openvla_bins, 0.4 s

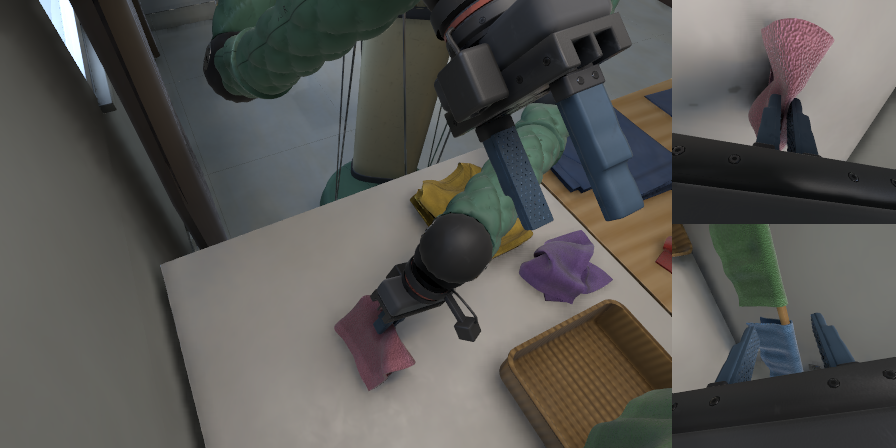R 152 -13 252, 38 92 -1, 22 -10 -97, 56. L 81 164 633, -34 64 69, -85 12 -52, 8. Base. Camera 716, 2 -56 -83

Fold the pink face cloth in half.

128 128 128 128 128 128 130 146 130 144 117 106 141 17 128 128 128
